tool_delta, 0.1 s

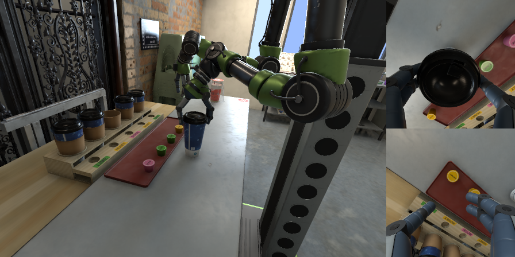R -38 260 948, 0 100 0, 49 0 -87, 51, tips 0 -35 146, 12 34 147, -12 34 147. L 25 289 676, 0 100 0, -94 0 -33, 83, tips 0 49 145, 12 -51 146, -12 -50 146. Base. Camera 438, 3 43 90, 100 -7 0

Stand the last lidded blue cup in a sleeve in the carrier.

R500500500500500500501t500500500i500500500m500500500 L500500496500500500485t500477498i500520499m500519500 B500500500
